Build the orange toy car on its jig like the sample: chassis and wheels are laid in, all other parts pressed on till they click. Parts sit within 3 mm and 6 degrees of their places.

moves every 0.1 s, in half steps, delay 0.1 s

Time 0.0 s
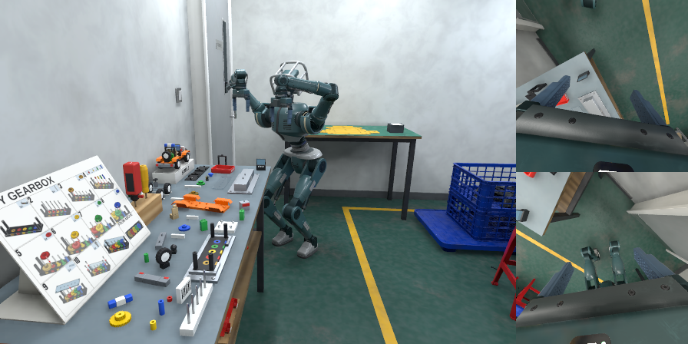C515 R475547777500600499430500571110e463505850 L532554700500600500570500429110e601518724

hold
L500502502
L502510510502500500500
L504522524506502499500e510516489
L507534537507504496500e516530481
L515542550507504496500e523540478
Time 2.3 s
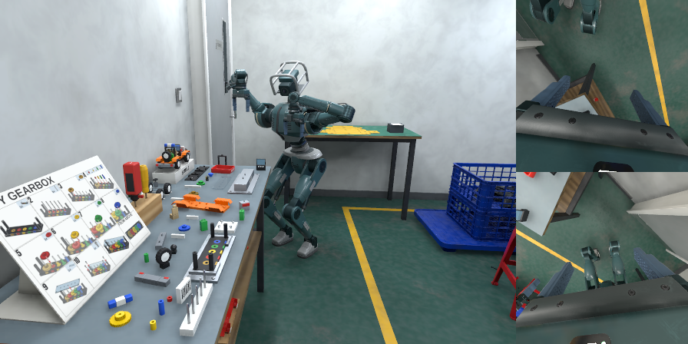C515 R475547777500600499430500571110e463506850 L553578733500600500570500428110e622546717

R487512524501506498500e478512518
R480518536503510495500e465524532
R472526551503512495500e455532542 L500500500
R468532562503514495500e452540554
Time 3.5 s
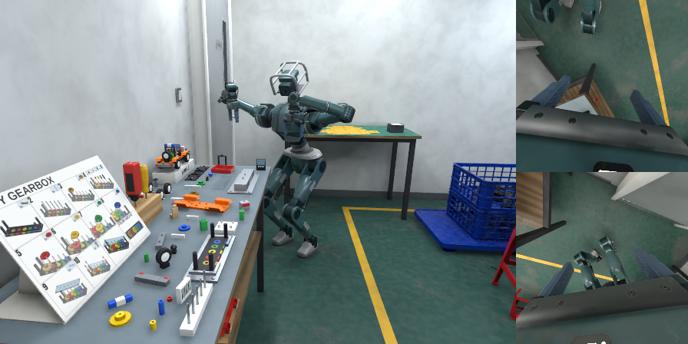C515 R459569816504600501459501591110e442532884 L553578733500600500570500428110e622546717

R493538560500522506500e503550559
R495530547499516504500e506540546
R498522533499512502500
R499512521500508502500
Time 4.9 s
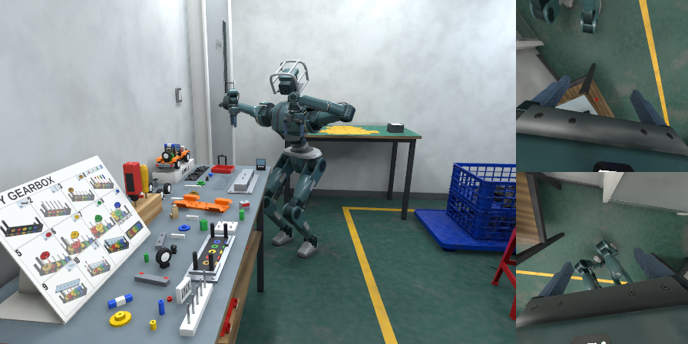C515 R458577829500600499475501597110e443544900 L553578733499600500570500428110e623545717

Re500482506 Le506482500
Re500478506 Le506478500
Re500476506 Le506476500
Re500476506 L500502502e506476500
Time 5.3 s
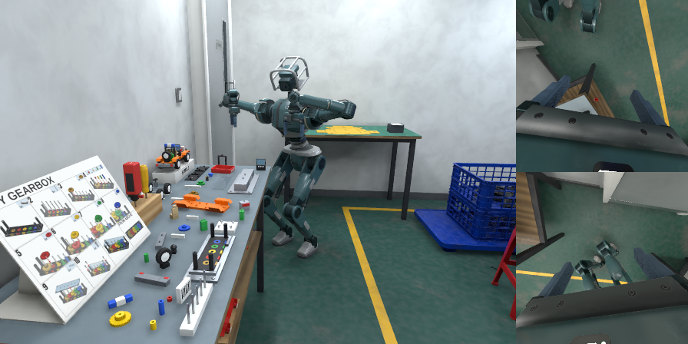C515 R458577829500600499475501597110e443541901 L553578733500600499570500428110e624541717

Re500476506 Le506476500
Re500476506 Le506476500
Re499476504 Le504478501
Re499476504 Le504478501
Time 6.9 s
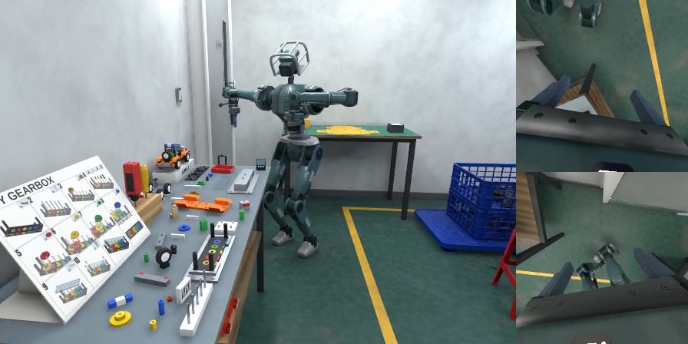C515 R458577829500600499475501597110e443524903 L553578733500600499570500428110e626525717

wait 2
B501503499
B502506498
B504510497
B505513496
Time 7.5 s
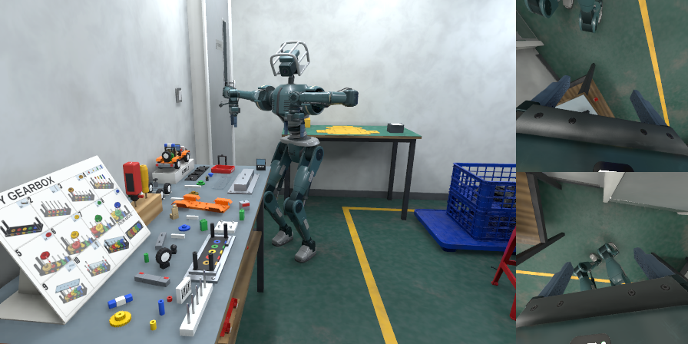C515 R458577828500600499475501597110e443524903 L553578732500600499570500428110e626525716

B507517494
B508520493
B509523493
B510526492
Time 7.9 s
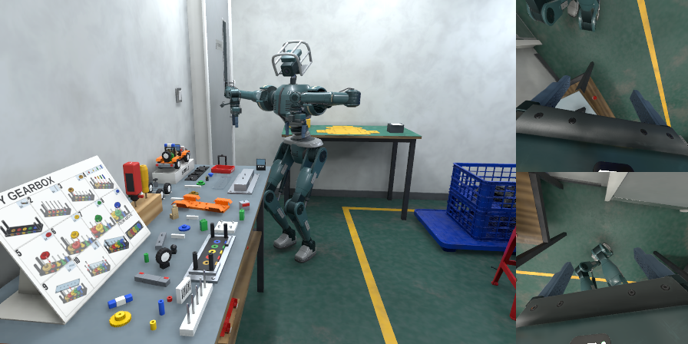C515 R461577823500600499477501597110e447524898 L554578725500600499568500427110e627525708

B511528491
B512530490
B513533489
B513535488
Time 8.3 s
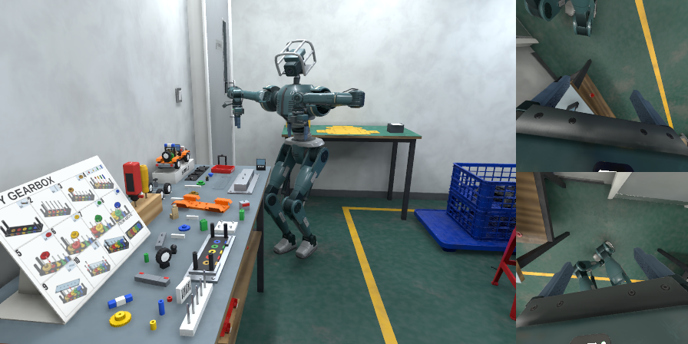C515 R466577813500600499480501598110e454524889 L556578713500600499566500425110e629525695

B514537488
B515538488
B516539487
B516540487
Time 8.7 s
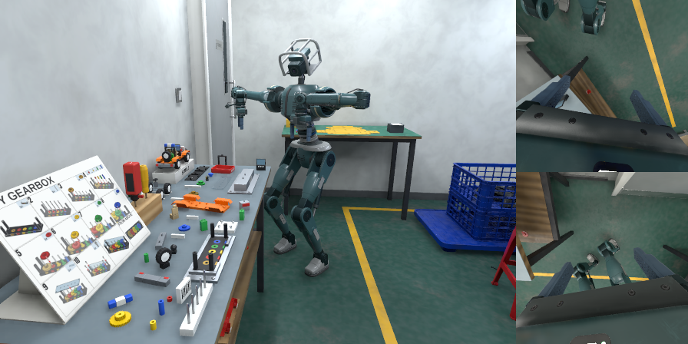C515 R472577801500600499483501599110e462524878 L558578698500600499564500423110e630525678

B515540487
B515541487
B515539487
B516539487
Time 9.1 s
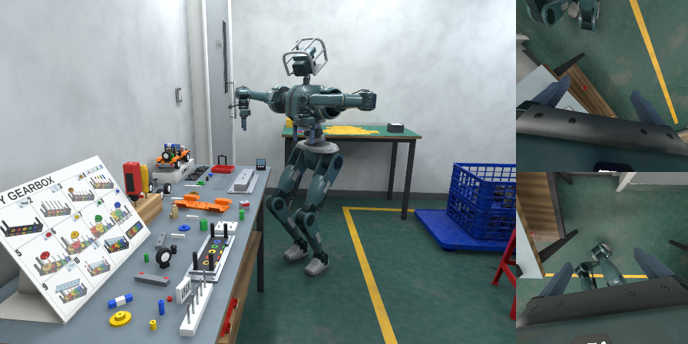C515 R478577788500600499487501599110e471524865 L560578681500600500561500420110e631525658

B516539487
B515537488
B514536488
B513535489
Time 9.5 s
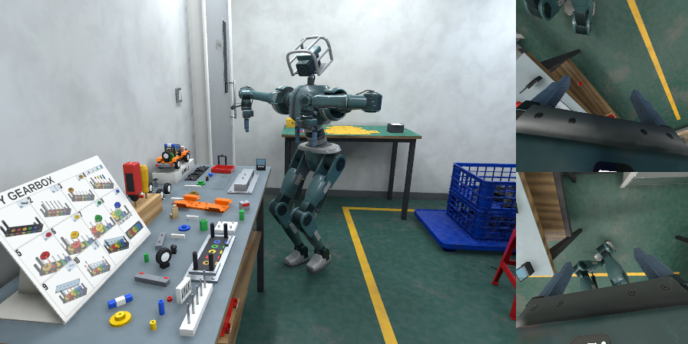C515 R483577775500600499491501600110e479524852 L561578665500600500558500418110e631525640

B513533489
B512531490
B511528491
B510525492
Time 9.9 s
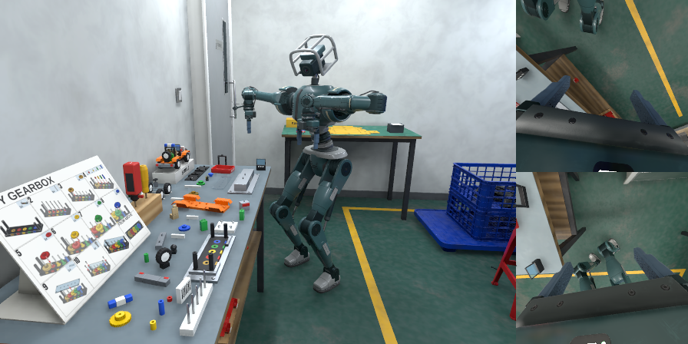C515 R486577765500600499493501600110e485524841 L562578653500600500555500417110e631525624

B509522493
B507519494
B506516495
B505513495
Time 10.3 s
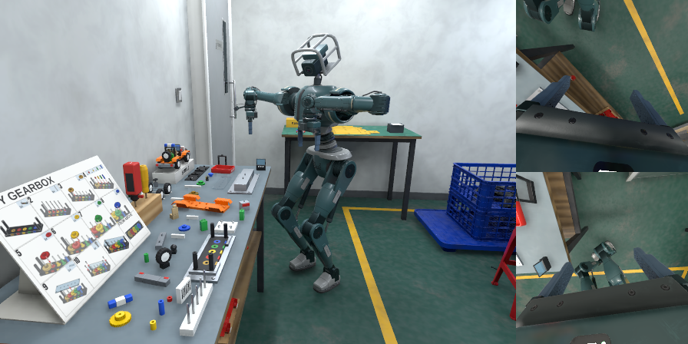C515 R489577756500600499496501600110e489524833 L562578643500600500553500415110e630525612

B504510496
B502506498
hold
B502502499
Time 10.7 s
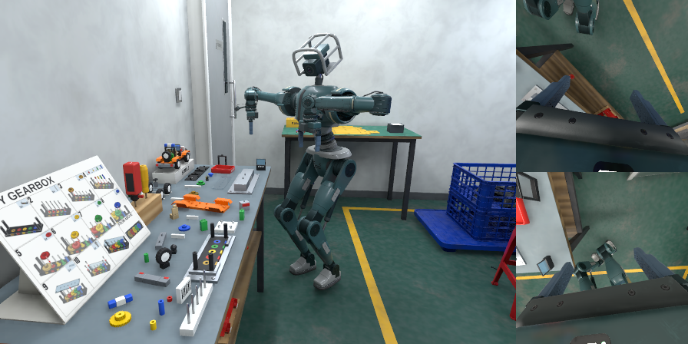C515 R490577753500600499497501600110e491524829 L562578639500600500553500415110e630525607

B505506498
B508512496
B512518494
B515522492
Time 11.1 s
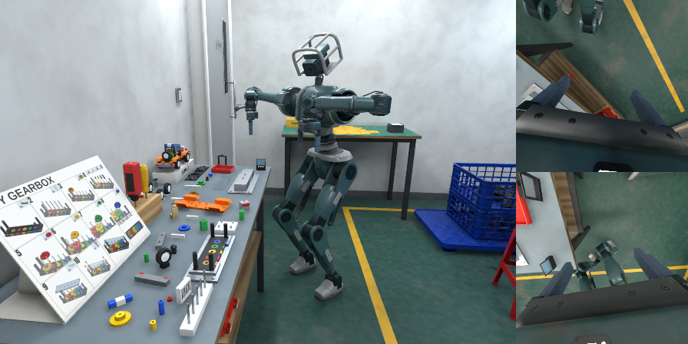C515 R490577750500600499497501600110e492524827 L561578636500600499552500415110e629525604

B519526491
B521529489
B523532488
B525535487
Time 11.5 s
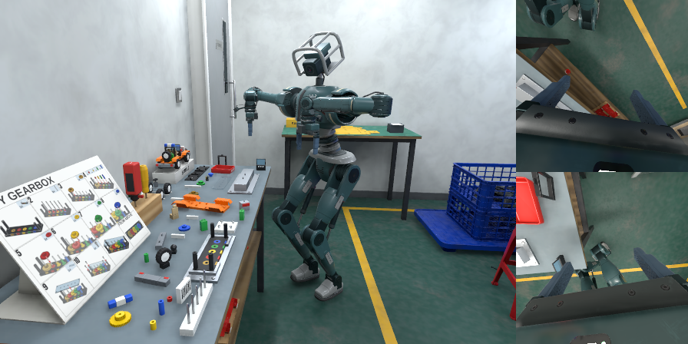C515 R489577740500600499500501600110e493524817 L557578623500600499549500413110e624525590

B526536487
B527537487
B527538487
B527538486
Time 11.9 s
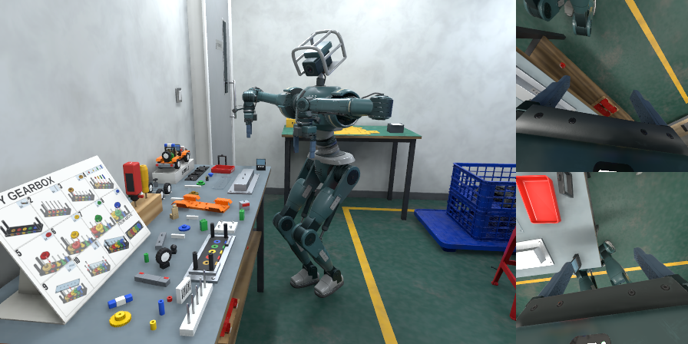C515 R488577724500600499504501600110e495524802 L551578605500600499546500411110e617525571

B527537486
B526535487
B523532489
B521529490
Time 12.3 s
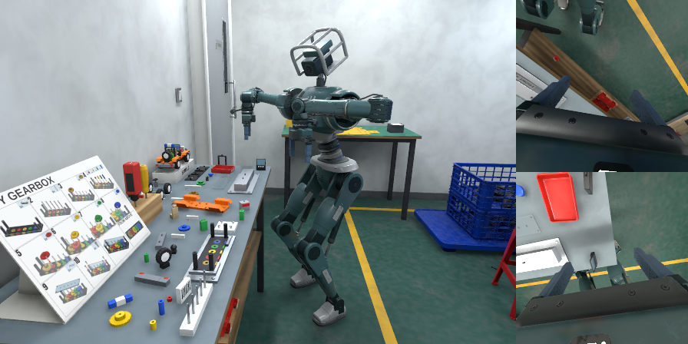C515 R486577709500600499508501600110e496524786 L544578588500600500542500409110e609525550

B518526490
B516522492
B513518494
B509513495
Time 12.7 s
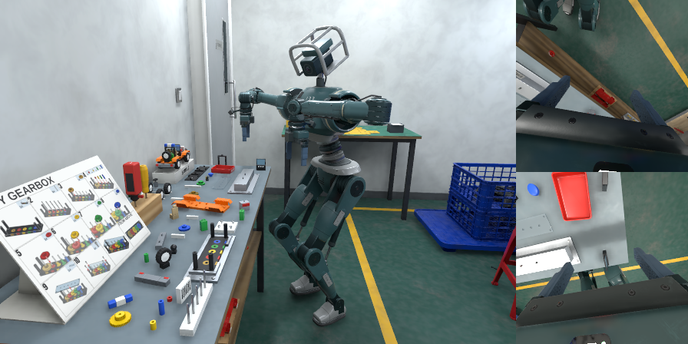C515 R485577700500600499510501599110e497524775 L540578577500600500540500408110e603525536

B505508497
hold
hold
hold
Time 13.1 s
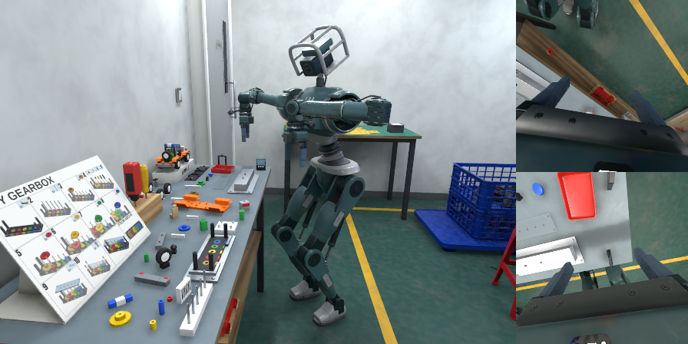C515 R484577697500600499511501599110e497524771 L538578573500600500539500408110e601525532

hold
hold
R483498498
R462500495500500500460
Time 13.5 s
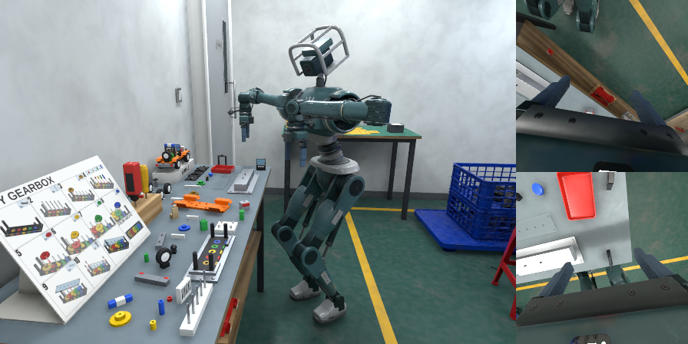C515 R484577697500600499511501599110e497524771 L538578573500600500540500408110e601525532

R436516492500500500460
R417538488500500500460
R408548488500500500460
R406550489500500500460
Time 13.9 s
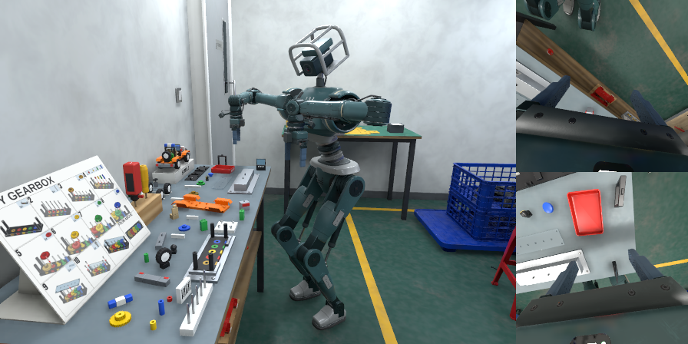C515 R470582695501600499511501599087e493524768 L538578573499600500540500408110e601525532

R406550489500500502460e468500463
R406550489500500502460
R404548487499500502468
R404550487
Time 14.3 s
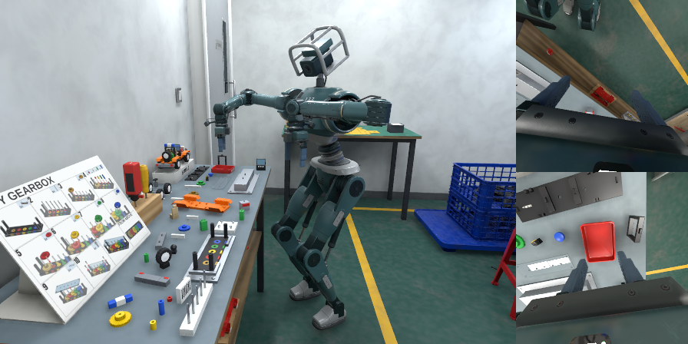C515 R450592692501600500512500599051e486525759 L538578573499600500540500408110e601525532

R404550487
R408548488
R412546487
R418544488
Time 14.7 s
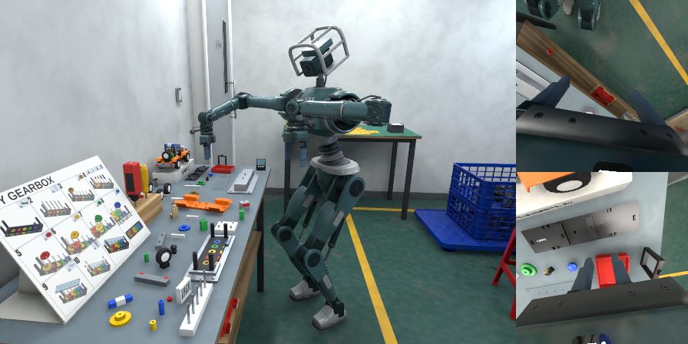C515 R430603690501600499512501599032e478529748 L538578573499600500540500408110e601525532

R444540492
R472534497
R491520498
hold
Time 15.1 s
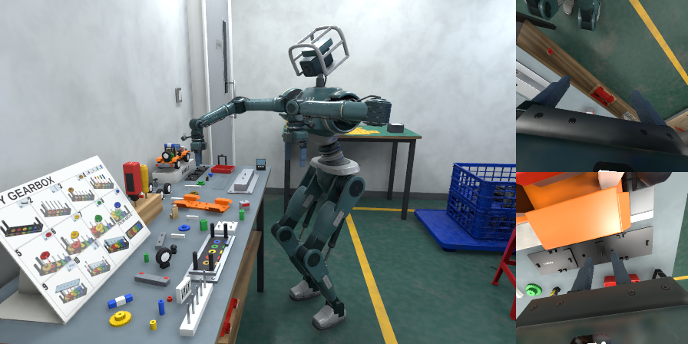C515 R421611689500600499512501599032e474535738 L538578573499600500539500408110e601525532

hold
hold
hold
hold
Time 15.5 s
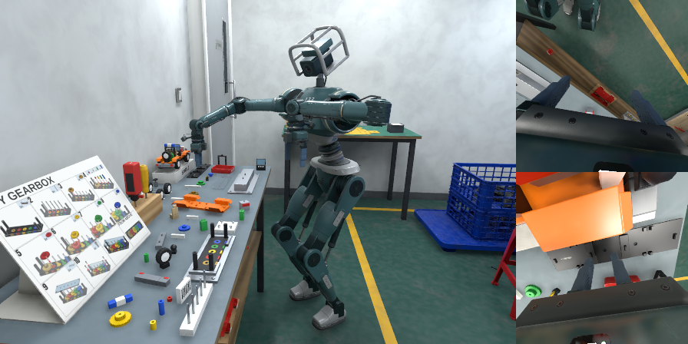C515 R420611689500600499511501599032e474535738 L538578573500600500540500408110e601525532

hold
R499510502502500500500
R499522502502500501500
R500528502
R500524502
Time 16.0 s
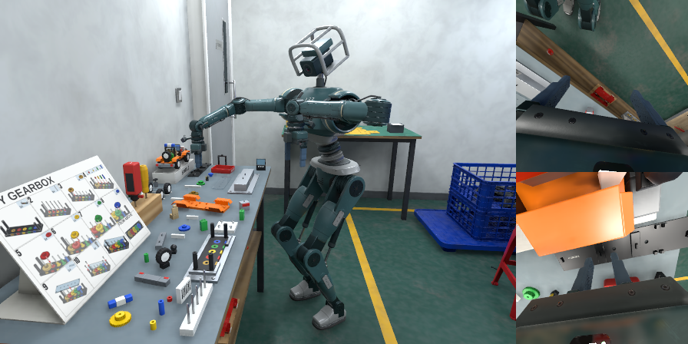C515 R420613689500600500512500599032e474536737 L538578573500600500540500408110e601525532

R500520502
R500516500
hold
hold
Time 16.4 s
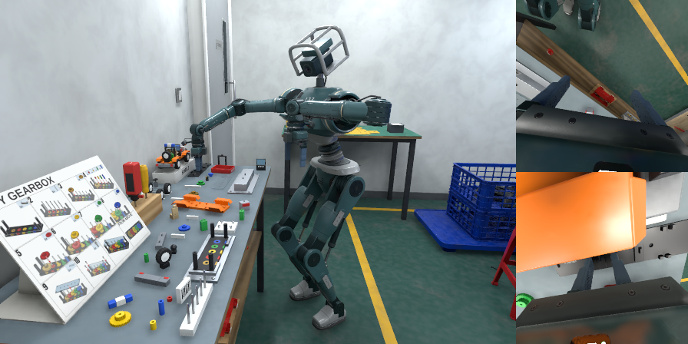C515 R420617689499600500512500599032e474538736 L538578573500600500540500408110e601525532

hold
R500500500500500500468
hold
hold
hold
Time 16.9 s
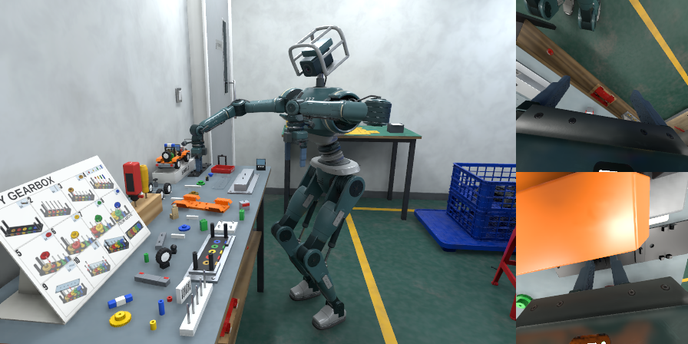C515 R420618689499600500511500599028e474538736 L538578573500600500540500408110e601525532

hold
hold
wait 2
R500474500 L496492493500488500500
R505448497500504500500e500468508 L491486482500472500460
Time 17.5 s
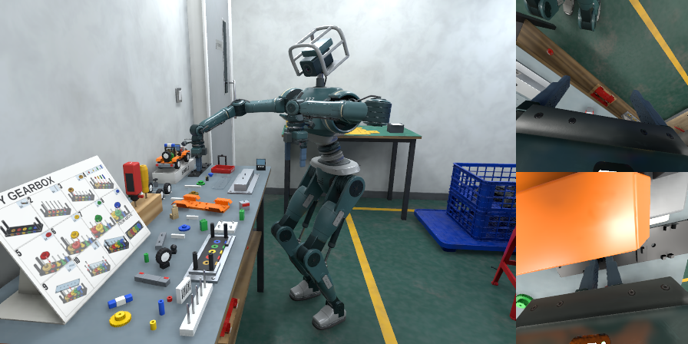C515 R420617689499600500511500599015e474538736 L538578573500600500540500408110e601525532

R525438477500518500500 L488494470500454500460
R551446458500532500500 L486508462500442500461
R569460445500542500500 L483518457500436500500
R572470442500546500500 L481518457500434500500
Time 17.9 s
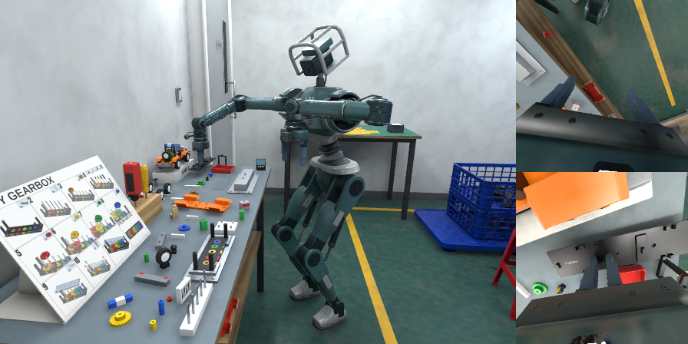C515 R426607685499600500523500597015e475532739 L536577568500600500565500424089e602525532

R573476440500546498500 L481516457500434498500
R575476438500548498500 L483516457500434498500
R575476438500548500500 L483516457500436500500
R575476438500548500500e492480469 L483516457498434500500
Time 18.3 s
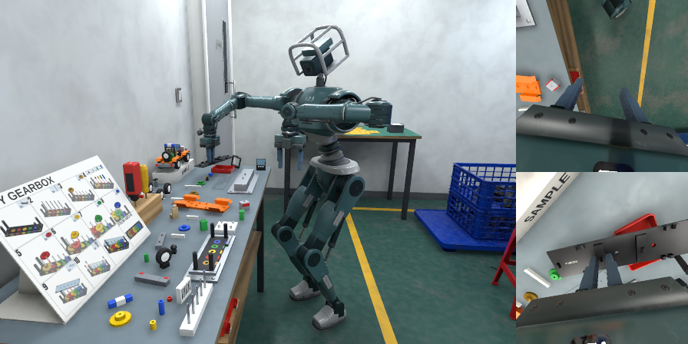C515 R441601672499600500554500584015e474528737 L532581559501600500593499463068e602526532

R575474439500548500500e493474463 L481518457498434500500
R575476439500548498500 L481518457500434500500e492498500
R570478443500546498500 L483516457500436500500e492496500
R565480446500542498500 L481514457498436500500e494494500
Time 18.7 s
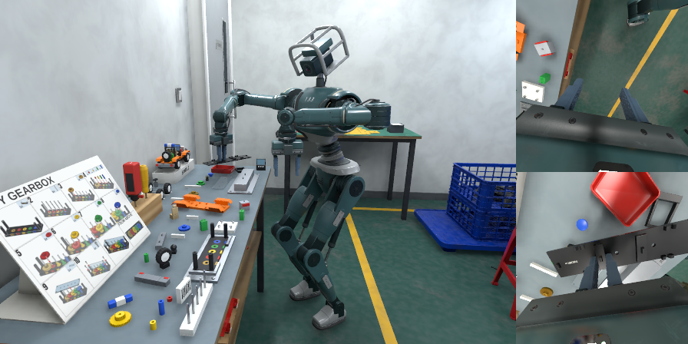C515 R457596659499600500580500561015e473523731 L529585549501600500599499510068e601527531

R546496461500530500500 L482516461498438500500
R526512479500518500500 L484516463500442500500
R511514493 L489522474500458500500
L494526485500478500500
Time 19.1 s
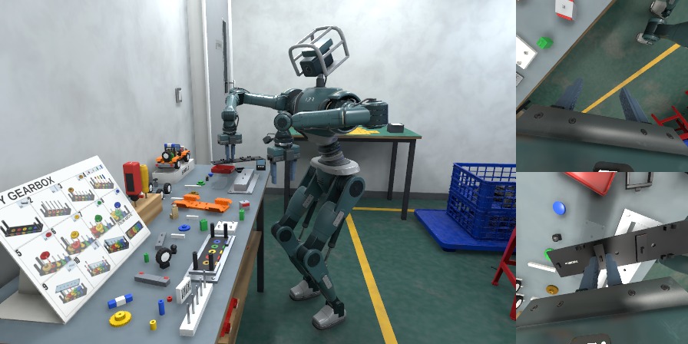C515 R467595651500600501591500541015e472522724 L525588541500600500585500553068e599527531

L499518494500492500500
hold
L500500500499500502500
hold
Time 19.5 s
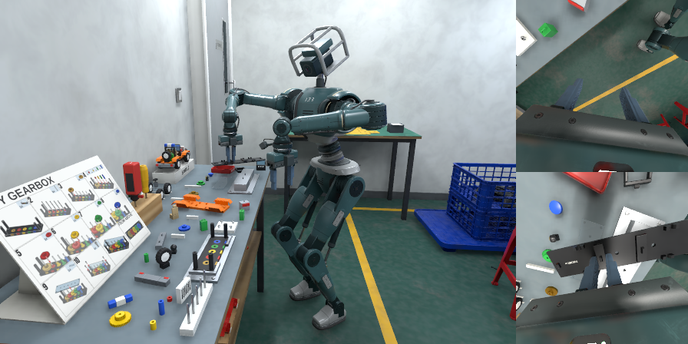C515 R468596651500600500591500540015e472522723 L524591539500600501579499562068e598528531

L500500500500500500500
hold
hold
B500502496
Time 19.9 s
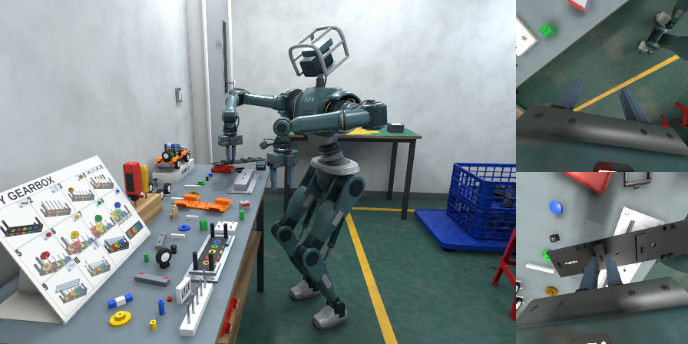C515 R468596651500600500591500540015e472523723 L524591539500600500579500562068e598528531

B500506488
R500500498 B500510479
B500514471
B500518463
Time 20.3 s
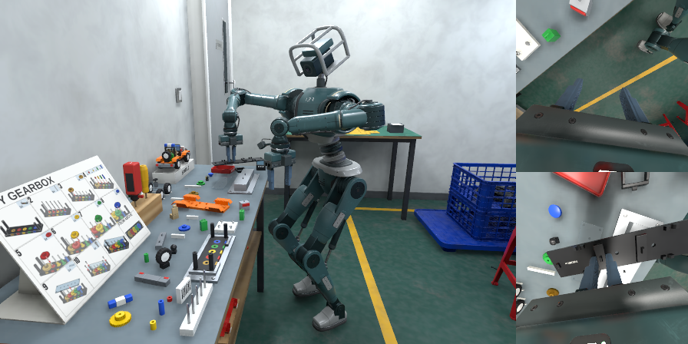C515 R468596653500600500593500537015e474523725 L521591539500600500581500559068e595528529

B501523455
L500500500 B501526448
B502529441
B502531436
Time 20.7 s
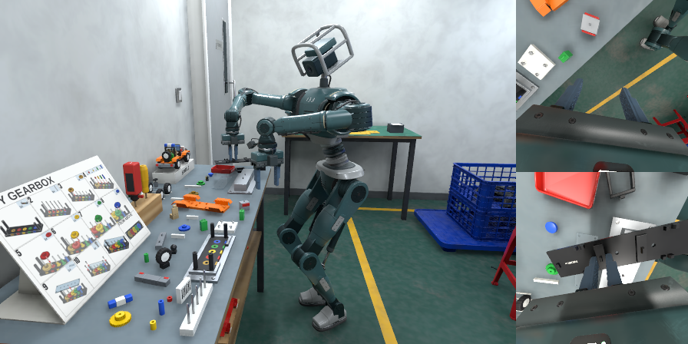C515 R470596659500600500597500525015e486523730 L508591539500600500587500549068e580528520

B502534431
B502536427
B502538424
B503539422
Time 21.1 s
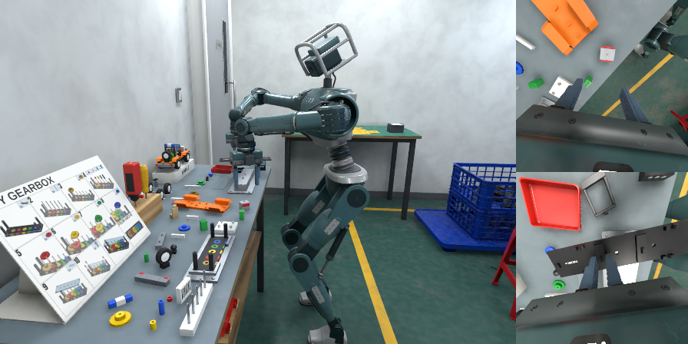C515 R476596668500600500600500506015e505523734 L489591543500600500595500530068e556528510

B503539420
B503539419
B503539421
B502538422
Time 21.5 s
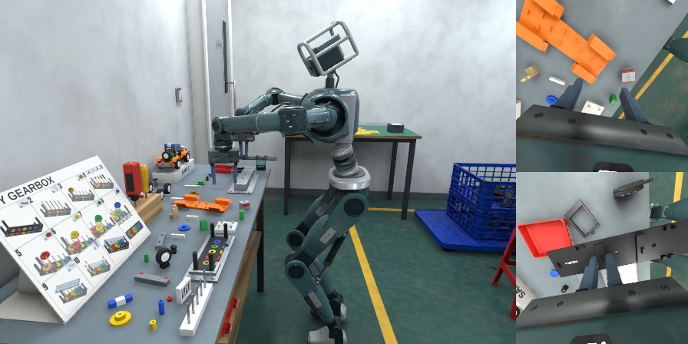C515 R484596676500600500598500483015e527523735 L468591552500600500600500507068e525528505

B502537426
B502535430
B502533433
R500500500 B502529439
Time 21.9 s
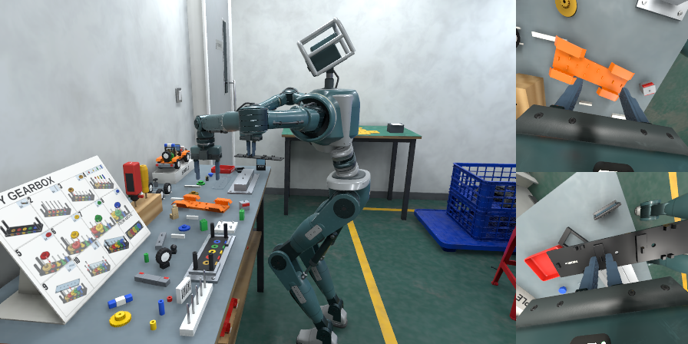C515 R493596683500600500592500461015e549523730 L451591565500600500599500485068e496528506

B502527445
B501524452
B500520459
B500516467
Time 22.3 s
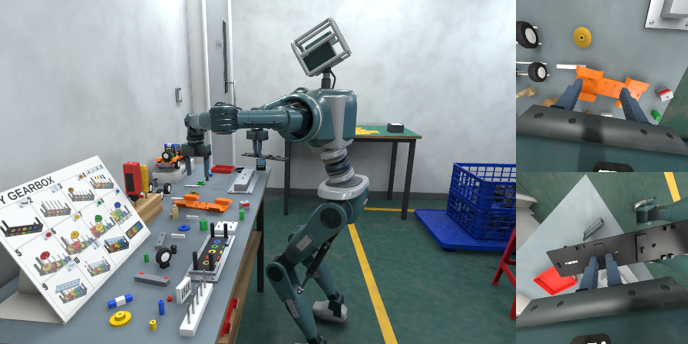C515 R501596687500600500584500446015e563523724 L439591577500600500595500469068e474528512

B500512475
B500508484
B500504492
hold
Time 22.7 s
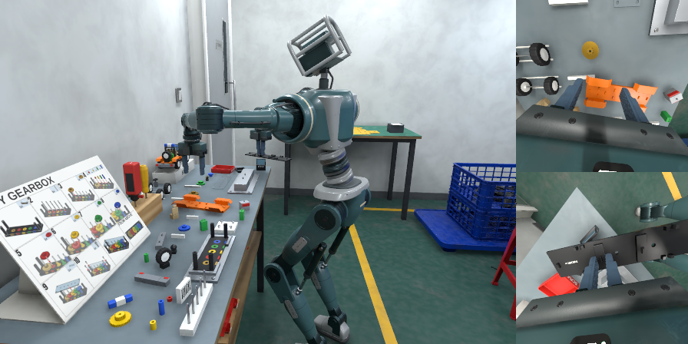C515 R505596688500600500580500440015e570523720 L435591584500600500592500462068e465528515

hold
R499476494500504500500 L492492500500488500500
R497456480500510500500 L481486499500472500500
R492468451500524500500 L468494496500456500500
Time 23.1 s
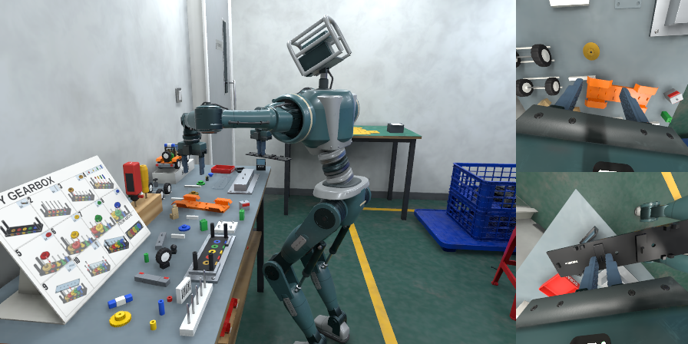C515 R505595688500600500580500440015e570522719 L435591584500600500593500462068e464528516

R487494425500536498500 L460508496500442500500
R484510411500544500500 L453516495500434500500
R483516409500546500500 L453516495500434500500
R485518409500546500500e439498462 L453516495500434502500
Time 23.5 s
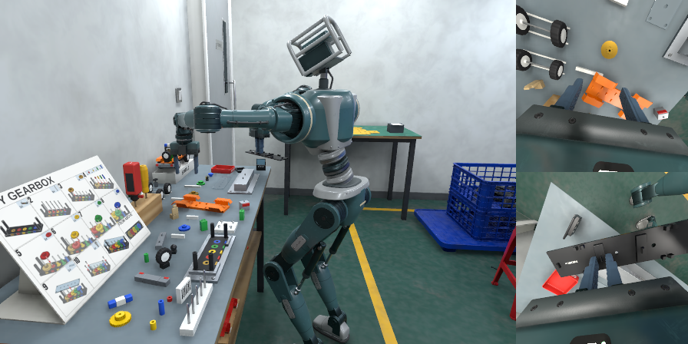C515 R503591674501600500563500422015e563519715 L426591583500600500600500502068e463528518

R485516409498546500500e440496458 L453516495500434502500
R483516409498546500500 L453516493498434500500
R483516409498546500500 L455516495498436500500
R483516409500546500500 L455516495500436502500e489496523
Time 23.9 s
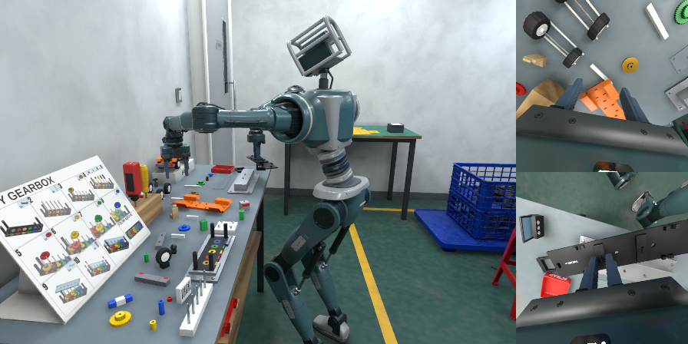C515 R499595655500600500534500406015e550519706 L417594582500600500587500549068e460528522

R485516409500546500500 L453516495500434502500
R487516415498544500500 L453514495500434502500
R486516421498540500500 L456516497500434500500
R489522447500526500500 L457514494498438500500
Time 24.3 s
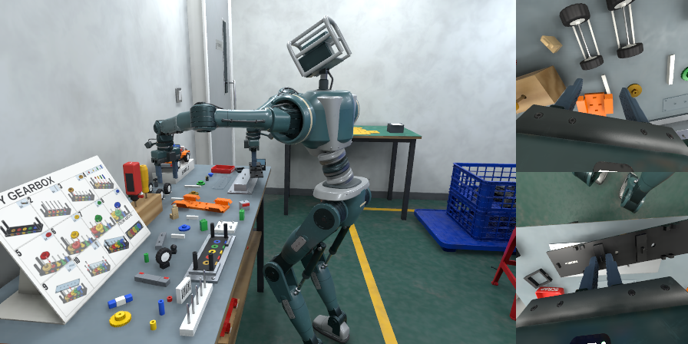C515 R496598636500600499502499400015e538521694 L407598581499600501555500584068e458528528

R495526470500514500500 L459516494499442502500
R500518492 L472522497500460502500
L484526500500476500500
L494518500
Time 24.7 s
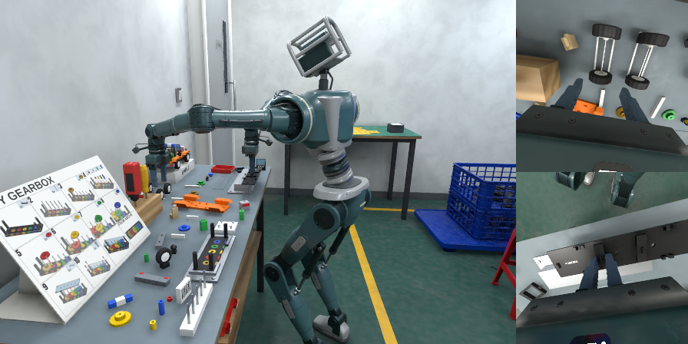C515 R495603628501600499488499401015e533524688 L399601580499600500520500598068e456530533

hold
hold
hold
hold
hold
